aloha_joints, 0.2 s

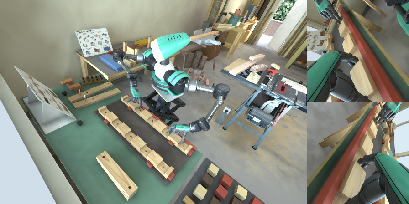R joints 104 32 -92 124 79 -47 -17, 387 93 50, 35 10 -93, -27 96 0, 93, tips 15 -7 124, 24 101 126, 6 101 125, -10 40 63, -22 40 57. L joints 88 135 -87 116 139 -67 -115, 272 497 51, 35 9 -93, -26 97 0, 92, tips 15 7 125, 24 -100 126, 6 -101 125, -10 -41 64, -22 -40 58. Torso joints 161. Base. Camera 830 851 849, -49 -58 -65, -84 52 16
[1.541, 2.363, -1.514, 2.024, 2.428, -1.178, -2.008, 0.96, 0.015, 0.007, 0.125, 0.024, -0.100, 0.126, 0.006, -0.101, 0.125, -0.010, -0.041, 0.064, -0.022, -0.040, 0.058, 1.807, 0.559, -1.608, 2.156, 1.374, -0.826, -0.304, 0.97, 0.015, -0.007, 0.124, 0.024, 0.101, 0.126, 0.006, 0.101, 0.125, -0.010, 0.040, 0.063, -0.022, 0.040, 0.057, 0.161, 0.000, 0.000, 0.000]

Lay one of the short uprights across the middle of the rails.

[1.541, 2.364, -1.508, 2.024, 2.430, -1.182, -2.005, 0.97, 0.014, 0.007, 0.125, 0.024, -0.100, 0.126, 0.006, -0.101, 0.125, -0.010, -0.041, 0.066, -0.021, -0.040, 0.059, 1.811, 0.559, -1.604, 2.155, 1.381, -0.830, -0.306, 0.96, 0.015, -0.006, 0.125, 0.024, 0.100, 0.126, 0.006, 0.101, 0.125, -0.010, 0.040, 0.065, -0.021, 0.040, 0.058, 0.161, 0.000, 0.000, 0.000]
